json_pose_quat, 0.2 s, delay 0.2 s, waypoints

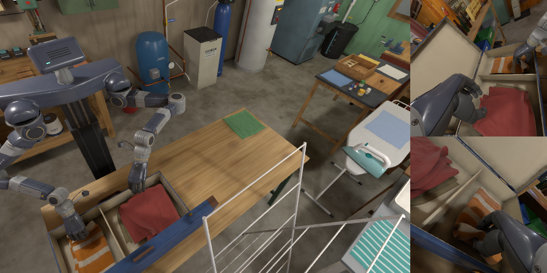R 433 -236 43, 0 0 -100, 100 -1 0, 15, tips 16 37 122, 21 67 125, 4 68 125, -12 65 121, -27 67 109. L 504 58 301, 0 0 -100, -64 77 0, 29, tips 15 -24 124, 21 -69 126, 4 -69 126, -13 -70 122, -28 -71 110. Base. Camera 1067 -86 1235, -49 47 -73, 62 78 9
{"right": {"position": [0.433, -0.236, 0.043], "rotation": [0.001, -0.712, -0.702, 0.000], "gripper": 0.015, "thumb": [0.016, 0.037, 0.122], "index": [0.021, 0.067, 0.125], "middle": [0.004, 0.068, 0.125], "ring": [-0.012, 0.065, 0.121], "little": [-0.027, 0.067, 0.109]}, "left": {"position": [0.504, 0.058, 0.301], "rotation": [0.001, -0.340, 0.940, -0.001], "gripper": 0.029, "thumb": [0.015, -0.024, 0.124], "index": [0.021, -0.069, 0.126], "middle": [0.004, -0.069, 0.126], "ring": [-0.013, -0.070, 0.122], "little": [-0.028, -0.071, 0.110]}, "base": [0.000, 0.000, 0.000]}

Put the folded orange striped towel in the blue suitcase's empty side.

{"right": {"position": [0.433, -0.236, 0.049], "rotation": [-0.003, -0.710, -0.704, 0.001], "gripper": 0.019, "thumb": [0.015, 0.032, 0.124], "middle": [0.004, 0.067, 0.124], "ring": [-0.012, 0.063, 0.121], "little": [-0.027, 0.065, 0.109]}, "left": {"position": [0.504, 0.057, 0.301], "thumb": [0.015, -0.025, 0.125], "index": [0.021, -0.068, 0.125], "ring": [-0.013, -0.069, 0.122]}}
